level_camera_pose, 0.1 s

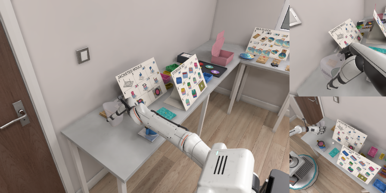R -161 716 907, -72 63 29, 37 0 93, 115, tips 21 -6 178, 29 136 179, 6 125 179, -17 129 173, -39 131 153. Base. Camera 879, 0 56 83, 100 -1 0
R460679477428563529537500593115t500500500i500500500m500500500r500500500l500500500 B500500500

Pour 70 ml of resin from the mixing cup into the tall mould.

R456688477426560531538500592099t501519503i500494501m500492500l500500501
